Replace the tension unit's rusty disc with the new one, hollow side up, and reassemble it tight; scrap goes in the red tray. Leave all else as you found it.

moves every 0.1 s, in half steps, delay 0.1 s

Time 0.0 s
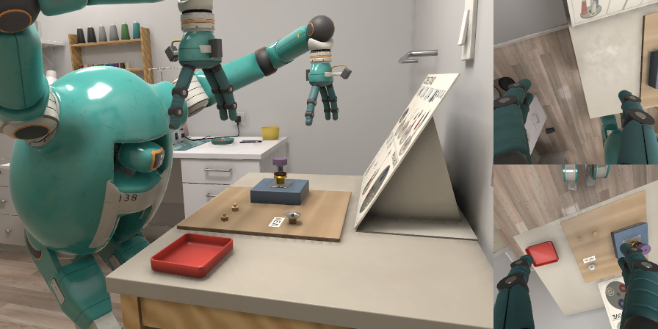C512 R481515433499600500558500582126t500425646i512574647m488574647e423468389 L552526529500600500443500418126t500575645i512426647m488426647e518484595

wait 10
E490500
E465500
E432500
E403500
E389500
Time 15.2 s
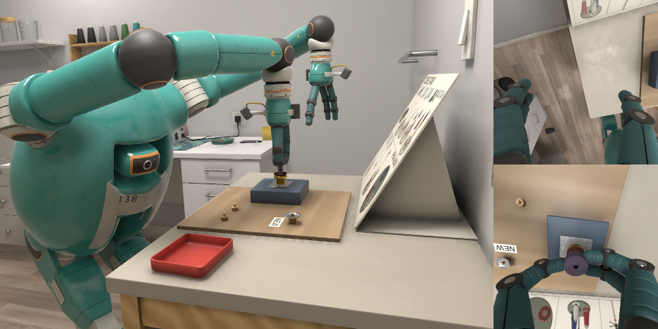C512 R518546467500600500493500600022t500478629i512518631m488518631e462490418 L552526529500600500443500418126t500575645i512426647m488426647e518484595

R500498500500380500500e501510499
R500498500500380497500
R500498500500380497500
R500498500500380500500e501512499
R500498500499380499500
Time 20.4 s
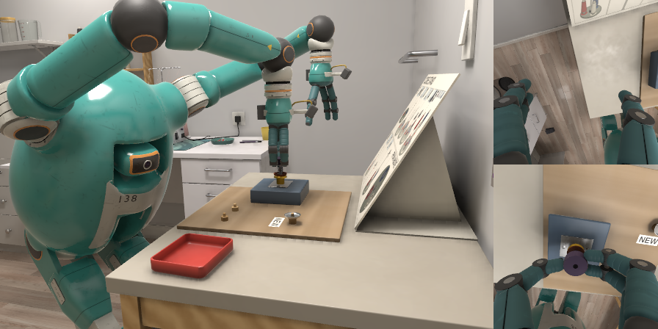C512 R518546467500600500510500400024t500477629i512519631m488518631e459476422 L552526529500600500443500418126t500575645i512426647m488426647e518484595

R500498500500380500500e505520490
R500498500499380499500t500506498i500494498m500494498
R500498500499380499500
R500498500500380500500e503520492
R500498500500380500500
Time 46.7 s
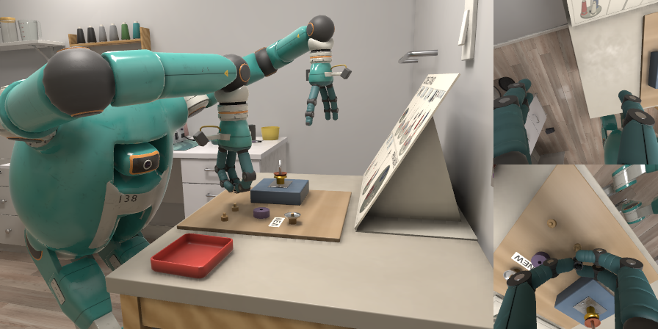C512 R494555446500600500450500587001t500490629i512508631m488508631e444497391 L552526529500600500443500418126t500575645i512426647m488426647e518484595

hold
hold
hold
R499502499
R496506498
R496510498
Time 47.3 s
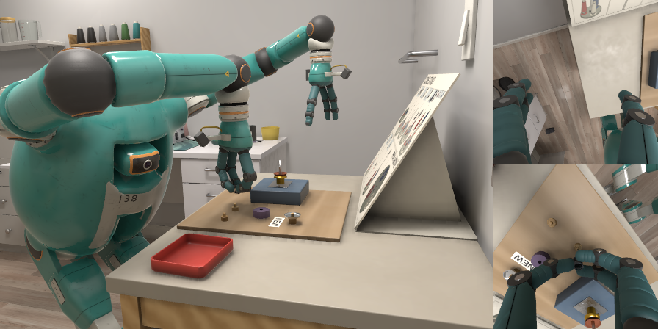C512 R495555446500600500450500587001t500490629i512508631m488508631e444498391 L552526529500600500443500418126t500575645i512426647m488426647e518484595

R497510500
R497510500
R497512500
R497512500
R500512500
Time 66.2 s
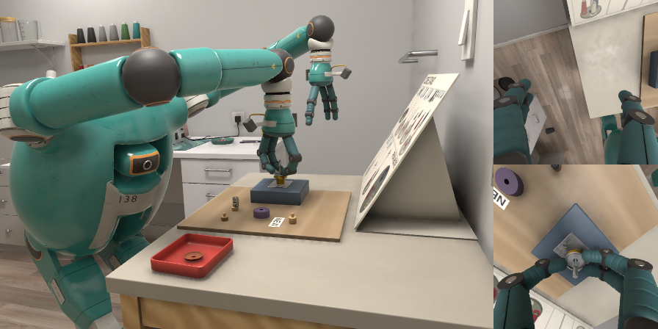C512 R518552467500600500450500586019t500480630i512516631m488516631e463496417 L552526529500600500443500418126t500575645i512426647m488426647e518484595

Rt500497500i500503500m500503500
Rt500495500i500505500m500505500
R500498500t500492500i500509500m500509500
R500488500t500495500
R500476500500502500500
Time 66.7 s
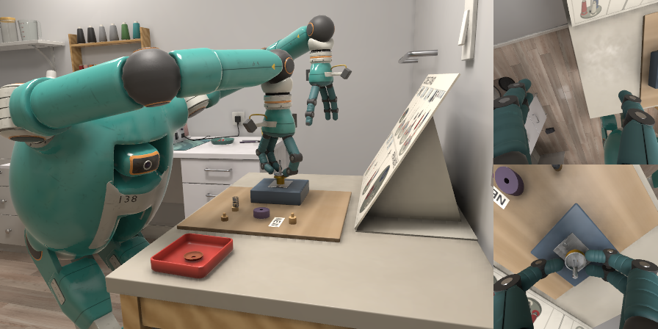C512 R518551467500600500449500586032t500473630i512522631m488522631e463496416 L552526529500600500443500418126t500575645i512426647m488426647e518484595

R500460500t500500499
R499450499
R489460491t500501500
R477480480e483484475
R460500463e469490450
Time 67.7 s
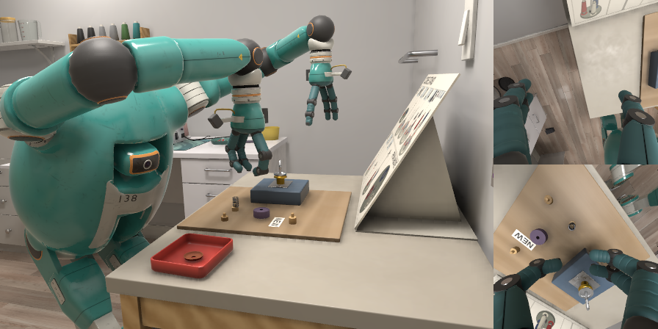C512 R498550450500600500450500586036t500473630i512526631m488526631e447495395 L552526529500600500443500418126t500575645i512426647m488426647e518484595

R468536472e468512467
R485526486
R496514496
R499506499
hold
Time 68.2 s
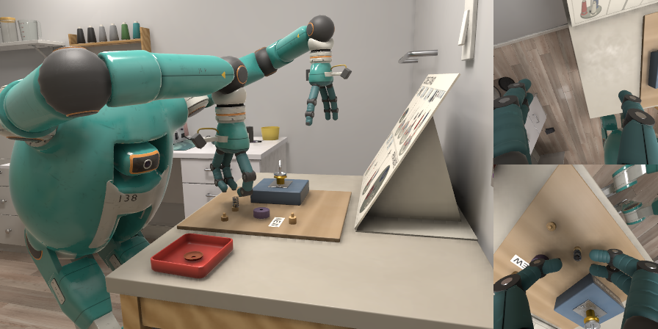C512 R493556446500600500450500586036t500473630i512526631m488526631e443497390 L552526529500600500443500418126t500575645i512426647m488426647e518484595

hold
R501506499t500505500i500495500m500495500
R501512499
R501522499i500495500m500495500
R501528501t500503500i500495500m500495500
R501524501i500495500m500495500
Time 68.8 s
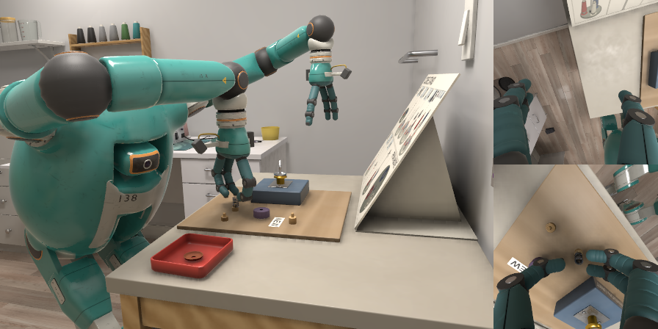C512 R493559446500600500450500586027t500477630i512521631m488521631e443499390 L552526529500600500443500418126t500575645i512426647m488426647e518484595

R500516500t500502500i500495500m500495500
Rt500503500i500495500m500495500
Rt500504500i500495500m500495500
R500500500t500504500i500495500m500495500
Rt500504500i500495500m500495500
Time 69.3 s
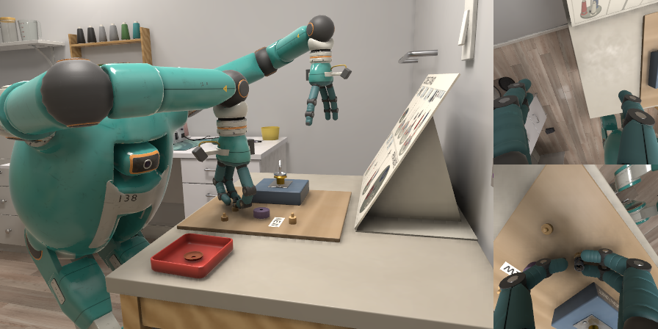C512 R493562446500600500450500586016t500481630i512514631m488514631e444501390 L552526529500600500443500418126t500575645i512426647m488426647e518484595

Rt500504500i500495500m500495500
Rt500504500i500495500m500495500
Rt500505499i500495500m500495500
Rt500505499i500495500m500495500
Rt500505500i500501500m500496500
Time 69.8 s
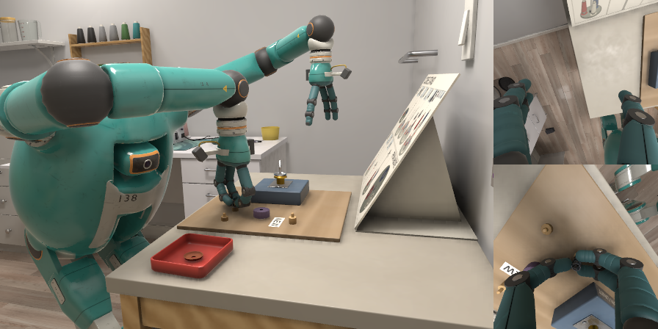C512 R493562446500600500450500586003t500487630i512507631m488508631e444501390 L552526529500600500443500418126t500575645i512426647m488426647e518484595

R500494500t500501499i500499499m500499499
R500484500t500502497i500497497m500498497
R500472500i500495497m500497497
R501464501t500504498i500495498m500496498
R511456509
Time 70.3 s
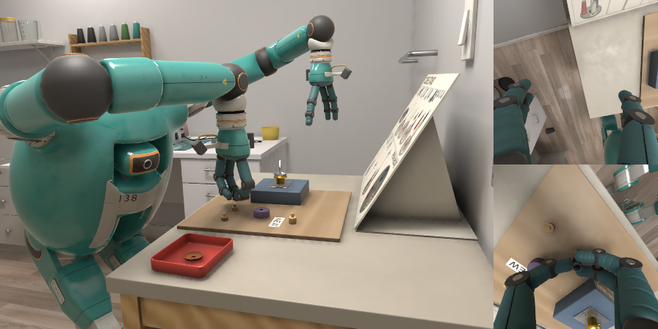C512 R493558446500600500450500586002t500488629i512507630m488507630e443500390 L552526529500600500443500418126t500575645i512426647m488426647e518484595

R526452520
R543450537
R558450548e546466558
R567452555
R570458558
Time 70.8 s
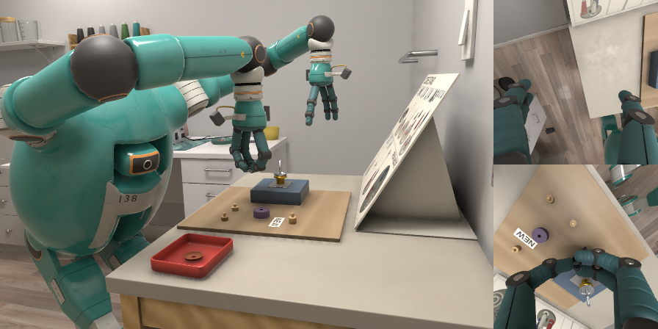C512 R506543456500600500450500586001t500489629i512506631m488507631e454491403 L552526529500600500443500418126t500575645i512426647m488426647e518484595

R565470555
R554484546
R538498531
R520510517
R508512506
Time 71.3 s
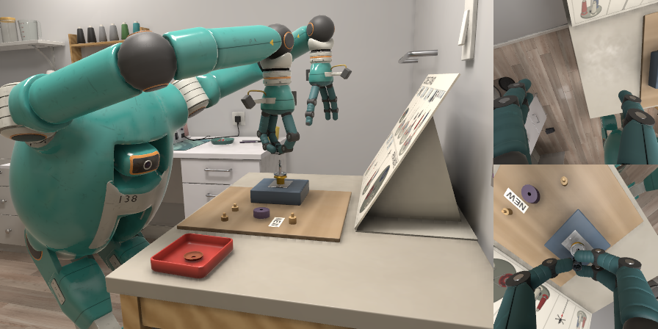C512 R518540466500600500450500586001t500489629i512506631m488507631e462490418 L552526529500600500443500418126t500575645i512426647m488426647e518484595

hold
hold
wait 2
R500502500
R499504501
R497506505
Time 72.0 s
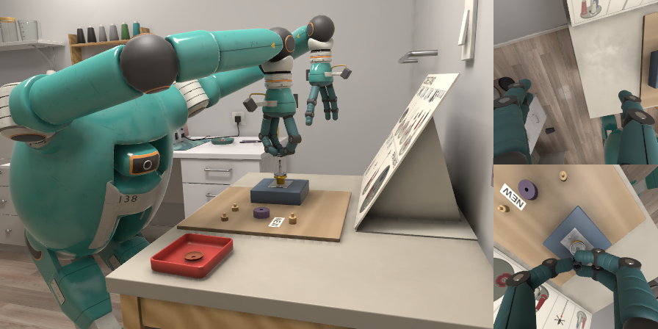C512 R519541466500600500450500586001t500489629i512506631m488507631e463491418 L552526529500600500443500418126t500575645i512426647m488426647e518484595

R498508504
R499510501
R500510500
R500510500
R500512500
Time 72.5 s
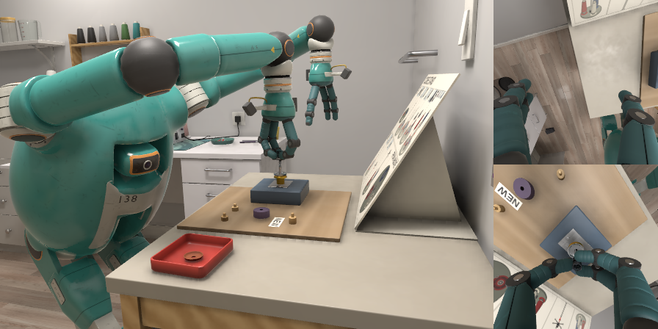C512 R518543467500600500450500586001t500489629i512506631m488507631e463492417 L552526529500600500443500418126t500575645i512426647m488426647e518484595

R500512500
R500510500
R500510500
R500510500
R500510500
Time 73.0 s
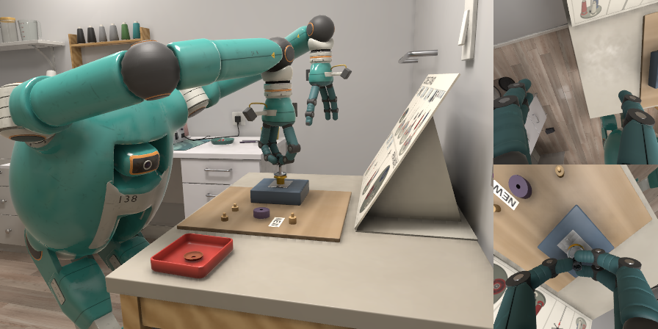C512 R518546467500600500450500586001t500489629i512506631m488507631e463494417 L552526529500600500443500418126t500575645i512426647m488426647e518484595

R500510500
R500510500e500498500
R500510500
R500510500
R500512500
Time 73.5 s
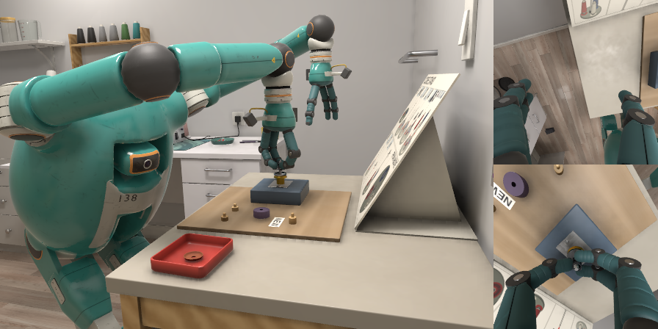C512 R518549467500600500450500586001t500489629i512506631m488507631e463494417 L552526529500600500443500418126t500575645i512426647m488426647e518484595

R500510500
R500506500
hold
hold
Rt500502499i500497498
Rt500501500i500499500m500499500
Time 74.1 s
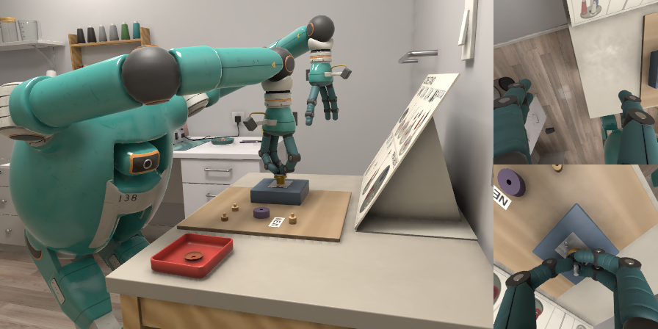C512 R518551467500600500450500586001t500489629i512506631m488507631e463496417 L552526529500600500443500418126t500575645i512426647m488426647e518484595

R500500500500498500500t500499500i500501500m500501500
R500498500t500498500i500503500m500503500
R500490500t500496500i500504500m500504500
R500478500500502500500t500495500i500506500m500506500
R500464500t500488501i500514500m500516500
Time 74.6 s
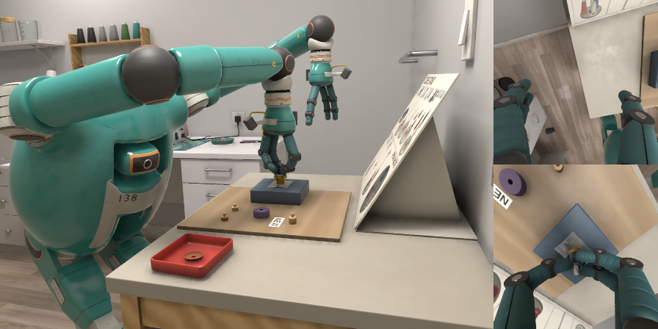C512 R518549467500600500449500586007t500485630i512509631m488510631e463494417 L552526529500600500443500418126t500575645i512426647m488426647e518484595

R499456499500502500500t500483500i500520500m500520500
R496462490500506500500t500487500
R492474475500512500500
R482486452500522500500
R475498429500534500500e465494443
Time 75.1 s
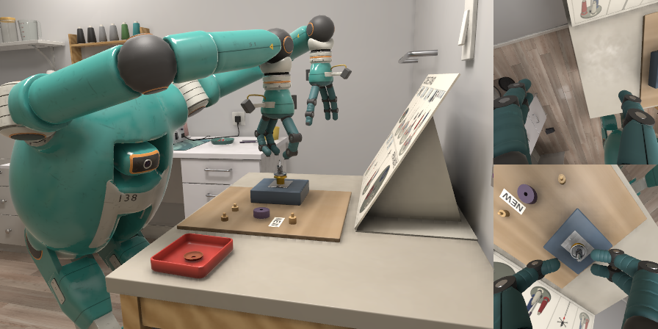C512 R517540463500600500455500589043t500469630i512529631m488530631e460491413 L552526529500600500443500418126t500575645i512426647m488426647e518484595

R470512415501548501500e456500432
R466522410501558501500e448502429
R467536412500562500500
R472548420500562500500
R478558442501552501500
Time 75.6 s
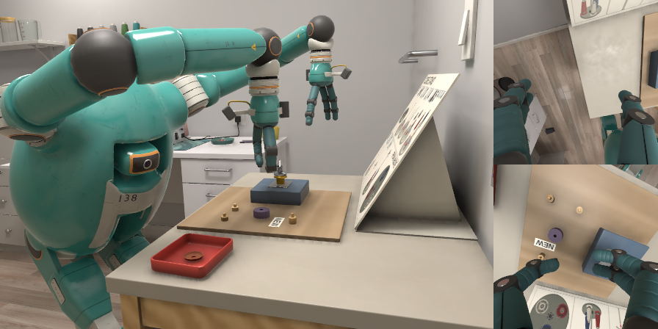C512 R509545443501600500497500600044t500469630i512530631m488530631e449491398 L552526529500600500443500418126t500575645i512426647m488426647e518484595

R487560464501542501500
R494546484499528501500
R499530496499516501500
R501514501500506500500
hold
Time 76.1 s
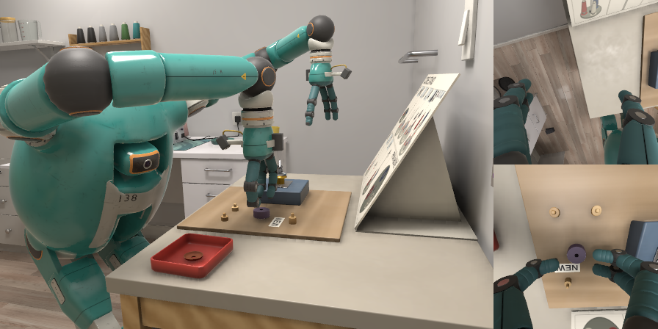C512 R506558434500600500531500595044t500469630i512530631m488530631e445498391 L552526529500600500443500418126t500575645i512426647m488426647e518484595

hold
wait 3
R500498500
hold
hold
hold
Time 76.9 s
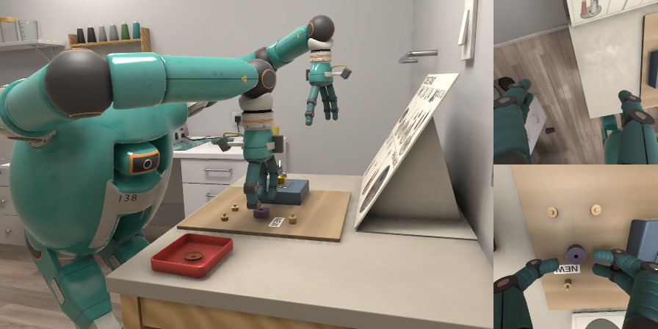C512 R506558434500600500531500595044t500469630i512530631m488530631e445498391 L552526529500600500443500418126t500575645i512426647m488426647e518484595

R501506499t500508500i500495500m500494500
R501512499
R500522500i500495500
R500528500i500495500m500494500
R500526500500502500500i500495500m500495500
R500518500t500496500i500495500m500494500e500500500
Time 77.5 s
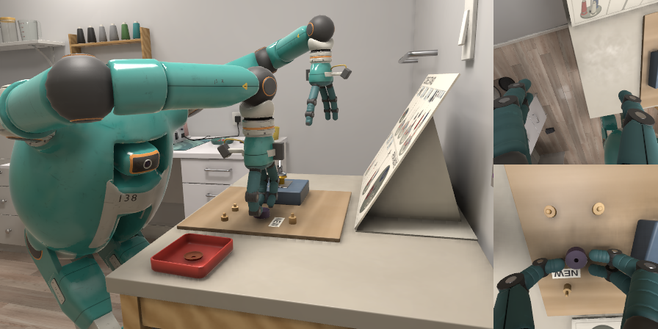C512 R506562434500600500531500595031t500477630i512525631m488524631e445500391 L552526529500600500443500418126t500575645i512426647m488426647e518484595

Ri500495500m500494500e501496501
Ri500495500m500495500
Ri500495500m500494500
Ri500495500m500494500
Ri500495500m500494500
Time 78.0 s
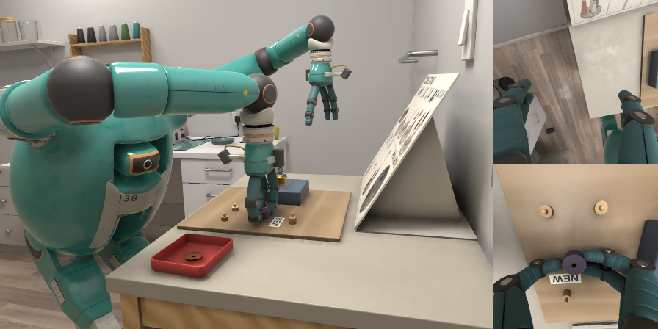C512 R506564434500600500532500595027t500473630i512518631m488516631e445500391 L552526529500600500443500418126t500575645i512426647m488426647e518484595

Ri500495500m500494500
Ri500495499m500500499
R500498500t500506499i500499499m500499499
R500490500t500509497i500498498m500497497
R500476500t500511496i500497497m500495497
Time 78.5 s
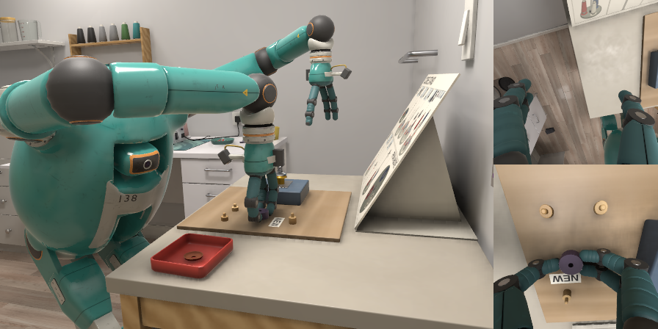C512 R506564434500600500532500595023t500473630i512514631m488512631e445500391 L552526529500600500443500418126t500575645i512426647m488426647e518484595

R500464500t500508497i500496498m500495498
R500456500500496500500
R501454504500484500500t500506498
R504454510500466500500i500495498
R510452526500434500500
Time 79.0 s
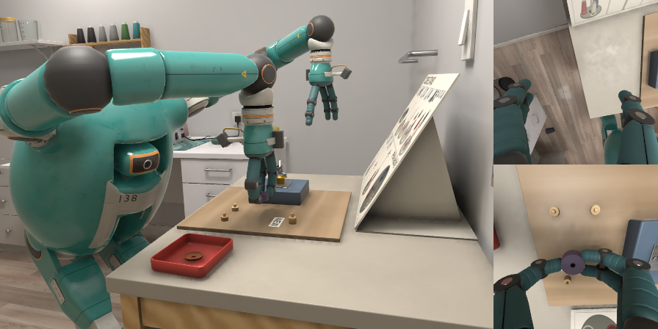C512 R506554434500600500524500597022t500475630i512514631m488513631e445495392 L552526529500600500443500418126t500575645i512426647m488426647e518484595

R516450542499404499500m500494497e524476530
R521454557499388499500t500507497i500495497
R523460565499384499500t500508497i500494497
R525470571499382501500m500493497
R527476573499382499500e543496558
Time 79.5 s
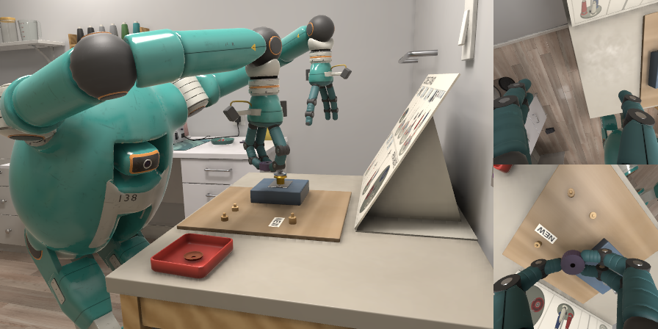C512 R511542448500600500437500578021t500475630i512514631m488513631e454492404 L552526529500600500443500418126t500575645i512426647m488426647e518484595

R525484571499382499500e537496558
R524492567499382499500e532500554
R519504555500384500500e527508546
R517506541501392499500e518508532
R509514522501420499500
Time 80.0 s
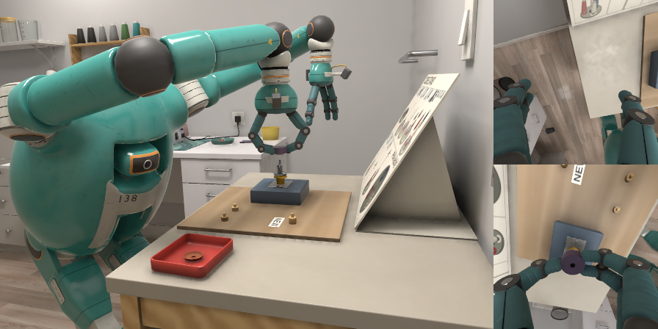C512 R518539465500600500402500481021t500475630i512514631m488512631e463493417 L552526529500600500443500418126t500575645i512426647m488426647e518484595

R502514509499450499500
R501508501499476499500
R500504500500492500500
R500500500
hold
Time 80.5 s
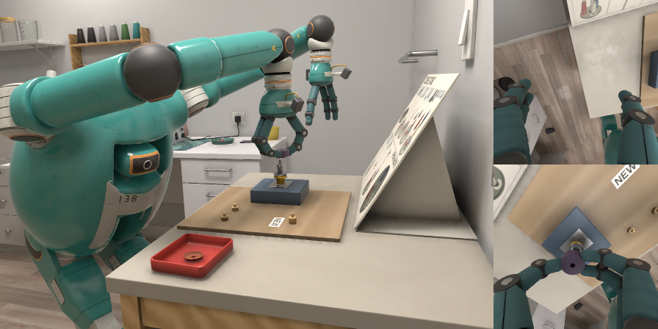C512 R518542467500600500413500450021t500475630i512514631m488512631e463494418 L552526529500600500443500418126t500575645i512426647m488426647e518484595

hold
R497500500
R494502500
R492506499
R494508500
R497510500
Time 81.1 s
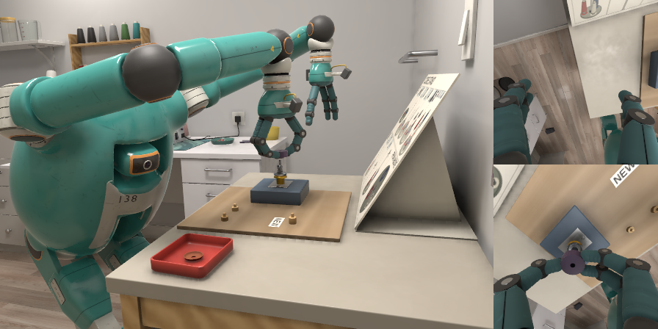C512 R517542467500600500413500450021t500475630i512514631m488512631e463495417 L552526529500600500443500418126t500575645i512426647m488426647e518484595

R500510500
R500512500
R500512500
R500510500
hold
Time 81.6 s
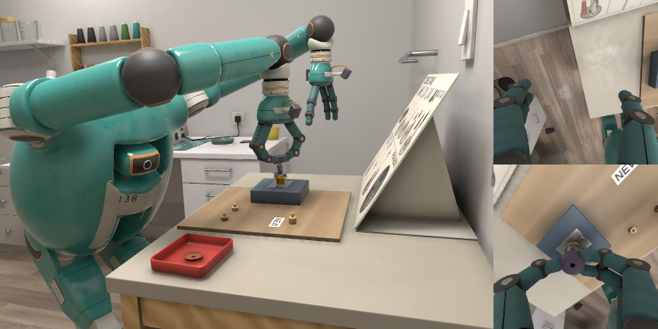C512 R517545467500600500413500450021t500475630i512514631m488512631e463497416 L552526529500600500443500418126t500575645i512426647m488426647e518484595

hold
R500500500500502500500
R499500501500506500500
R499500501500514500500
R499500501500524500500
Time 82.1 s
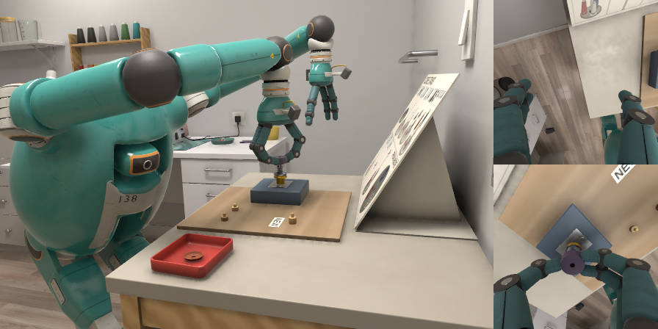C512 R517545467500600500411500455021t500475630i512514630m488512631e463497416 L552526529500600500443500418126t500575645i512426647m488426647e518484595

R499500501500548500500
R500500503500572500500e500490500
R501500504500594500500
R501500504501612501500
R503502503501620501500e498488504
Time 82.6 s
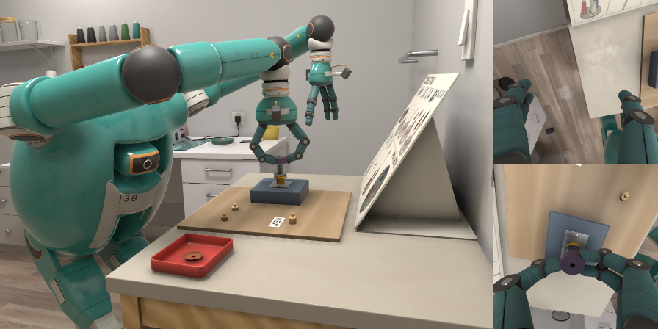C512 R517545468500600500401500514021t500475630i512514631m488512631e463495417 L552526529500600500443500418126t500575645i512426647m488426647e518484595

R503502503501620501500
R504500502500620500500
R504500502500622500500
R506502500501622501500e498486504
R506502500501622501500
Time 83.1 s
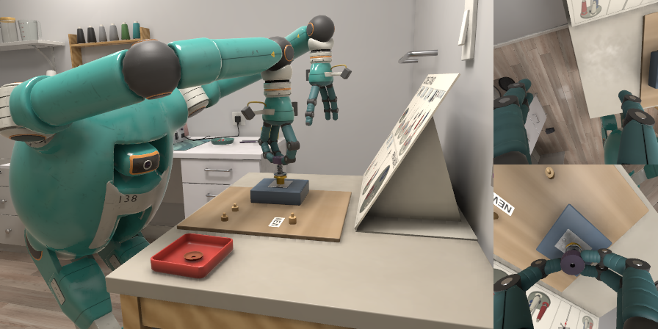C512 R518545468500600500469500595021t500475630i512514630m488512631e463493418 L552526529500600500443500418126t500575645i512426647m488426647e518484595

R504500499501620501500
R503500497501620501500
R504502496501622501500e498482504
R502502496499622501500
R502500496499620501500
